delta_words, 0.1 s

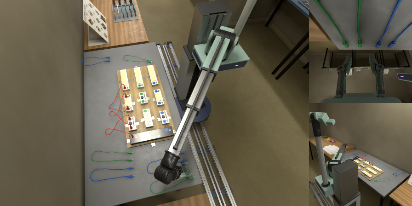R 193 1030 176, 65 73 23, -33 0 94, 49. Base. Camera 1096, 0 86 52, 100 0 0

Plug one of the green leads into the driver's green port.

R right 2 down 1 near 1 tipright 1 B500500500
